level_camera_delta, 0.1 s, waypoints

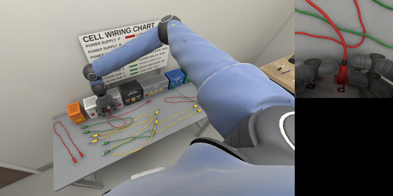R -276 777 482, 0 100 -1, -86 0 -51, 16, tips 0 -20 158, 15 19 160, -15 18 160. Base. Head -26 52. Camera 827, 0 79 62, 100 0 0

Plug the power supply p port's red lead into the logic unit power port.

R511478500500500500499t500501500i500501500m500499500 B500500500 E496501
